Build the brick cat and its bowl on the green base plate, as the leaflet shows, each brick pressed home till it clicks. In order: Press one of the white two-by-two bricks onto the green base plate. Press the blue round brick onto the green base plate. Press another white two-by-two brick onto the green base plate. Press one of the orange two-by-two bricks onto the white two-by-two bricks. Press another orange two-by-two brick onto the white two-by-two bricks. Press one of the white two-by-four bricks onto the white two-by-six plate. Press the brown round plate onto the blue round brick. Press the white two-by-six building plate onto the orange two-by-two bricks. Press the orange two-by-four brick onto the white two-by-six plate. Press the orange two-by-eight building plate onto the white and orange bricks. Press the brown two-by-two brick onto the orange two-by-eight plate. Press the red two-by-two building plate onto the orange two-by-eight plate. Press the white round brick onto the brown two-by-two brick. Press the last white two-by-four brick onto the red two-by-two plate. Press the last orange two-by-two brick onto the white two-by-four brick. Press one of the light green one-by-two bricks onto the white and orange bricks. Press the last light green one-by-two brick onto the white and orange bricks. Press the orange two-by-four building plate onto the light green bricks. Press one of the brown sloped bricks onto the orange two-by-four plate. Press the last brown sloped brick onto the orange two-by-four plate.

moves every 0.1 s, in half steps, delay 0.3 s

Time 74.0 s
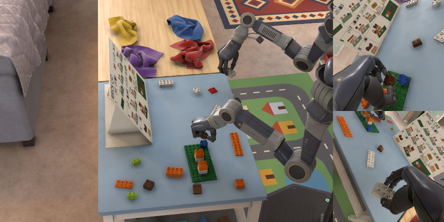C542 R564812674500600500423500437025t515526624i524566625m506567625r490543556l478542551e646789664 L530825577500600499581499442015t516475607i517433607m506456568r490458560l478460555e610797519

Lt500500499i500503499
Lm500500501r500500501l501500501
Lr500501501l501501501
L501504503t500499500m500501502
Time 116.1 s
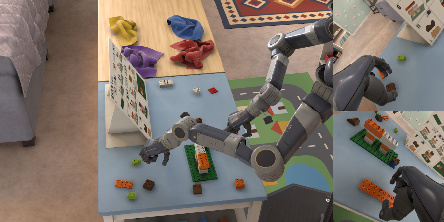C542 R565831584500600500400500492026t516518606i516575607m507543574r490540566l479539560e616774665 L482815539501600499594499466043t515482624i524424625m506425625r490460566l478461559e570756488

L506538490
R500504504 L503522499
L501508503500500500500
hold
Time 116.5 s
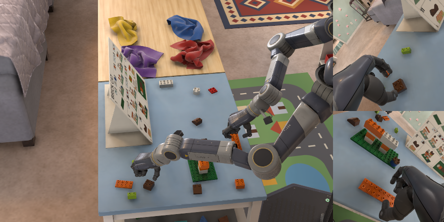C542 R565831584500600500400500492027t516518607i516576607m507543574r490540566l479539560e616774665 L476824530500600499590500455043t515482624i524424625m506425625r490460566l478461559e570759490

hold
L502502504
hold
R500514504
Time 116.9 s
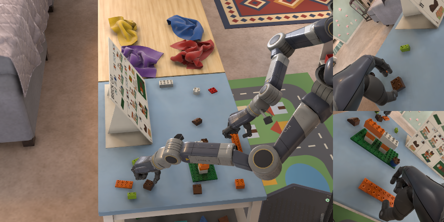C542 R565831584500600500400500492027t516518607i516576607m507543574r490540566l479539560e616774665 L477827529500600500590500455043t515482624i524424625m506425625r490460566l478461559e570760490

R500536504e487506479
R500546504e490508478
R498540503e493510477
R501530503e493508477
R501520503
